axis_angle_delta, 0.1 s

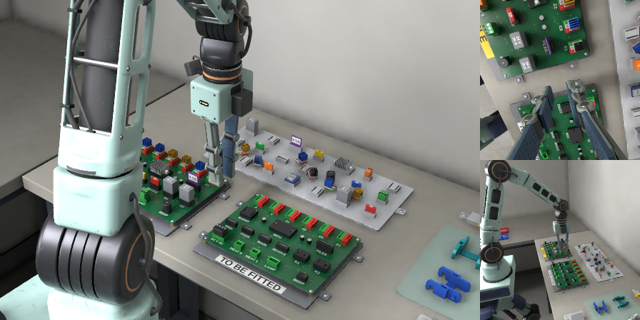R 411 130 81, 0 -1 -100, 100 5 0, 23. Base. Camera -336 -493 749, 66 51 -55, 63 -78 3

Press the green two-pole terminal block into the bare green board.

position: 3.6 3.0 0.0; rotation: 0.55 -0.83 0.05 0.5
base: 0.0 0.0 0.0
